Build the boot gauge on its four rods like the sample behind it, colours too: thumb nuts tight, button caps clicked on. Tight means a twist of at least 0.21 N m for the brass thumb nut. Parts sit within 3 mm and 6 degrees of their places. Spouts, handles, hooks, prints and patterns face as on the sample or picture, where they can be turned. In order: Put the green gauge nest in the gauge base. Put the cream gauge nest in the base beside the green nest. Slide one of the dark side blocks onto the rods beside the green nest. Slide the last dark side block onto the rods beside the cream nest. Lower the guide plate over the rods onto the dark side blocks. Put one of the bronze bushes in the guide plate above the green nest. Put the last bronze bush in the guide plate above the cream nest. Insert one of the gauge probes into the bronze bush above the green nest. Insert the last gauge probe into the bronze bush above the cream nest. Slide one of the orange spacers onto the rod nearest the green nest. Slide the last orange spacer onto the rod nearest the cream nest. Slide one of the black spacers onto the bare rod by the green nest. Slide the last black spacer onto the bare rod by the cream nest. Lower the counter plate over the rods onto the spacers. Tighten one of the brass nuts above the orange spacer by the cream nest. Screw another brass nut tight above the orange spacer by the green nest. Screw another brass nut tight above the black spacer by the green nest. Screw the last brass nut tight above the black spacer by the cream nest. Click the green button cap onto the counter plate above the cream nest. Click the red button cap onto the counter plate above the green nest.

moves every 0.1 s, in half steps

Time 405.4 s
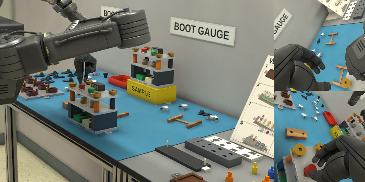C516 R451603631499600503522497598013t513527605i520552606m506553605r491534555l482533550e492546547 L451575649500600499400500491024t513479605i520442605m505442605r491467555l482467550e364527689

Rt500502499i500498499m500499499
Rt500509497i499495498m499496498r500500499l501500499
R499502498t500501500i500499500m500498500r500500501l501500500
R499504498t500505499i499498500m500498500r501500500l500500499
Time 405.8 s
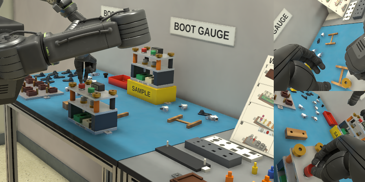C516 R451603631499600503522497598001t513534603i520546604m505548604r491534555l482533550e492546547 L451575649500600499400500491024t513479605i520442605m505442605r491467555l482467550e364527689

R499508498t501512495i499495498m500495498r500500498l500500498
R499508498t500498501i500501501m500500501r500500501l500501500
R499510498i501502501r500500501l500500501
R499510498
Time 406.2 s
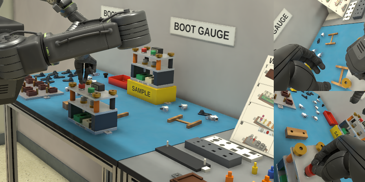C516 R451604631499600503522497598000t513536603i519545605m505547604r492534555l482533549e492547547 L451575649500600499400500491024t513479605i520442605m505442605r491467555l482467550e364527689

R499514498t500494502i501503501
R499518498
R501520497t499493502i500501500
R501522497t499493501
